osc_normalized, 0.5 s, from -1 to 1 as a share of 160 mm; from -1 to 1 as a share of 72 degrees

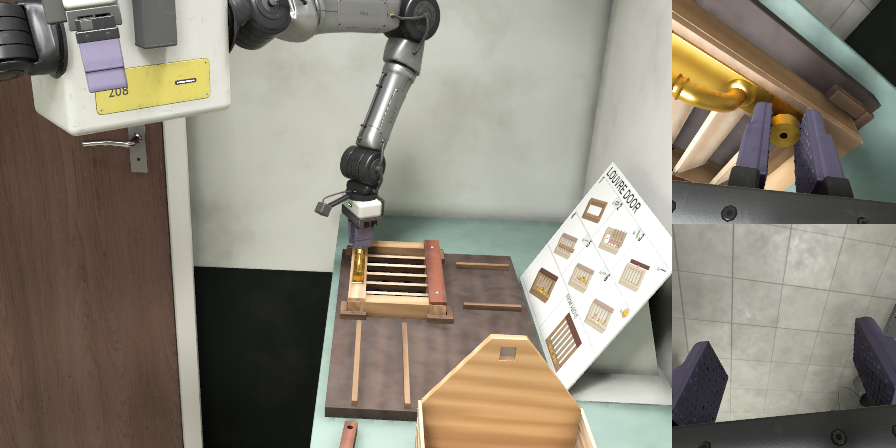R 502 -251 631, 13 6 -99, 93 -36 10, 94. L 88 461 89, 0 0 -100, -97 25 0, 20. Base. Camera 1348 -591 840, -72 56 -40, 61 79 2

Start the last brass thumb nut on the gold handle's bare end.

[0.000, 0.000, 0.000, 0.000, 0.000, 0.000, -1.00, -0.004, 0.002, -0.021, 0.000, 0.001, -0.467, 1.00, 0.000, 0.000, 0.000]
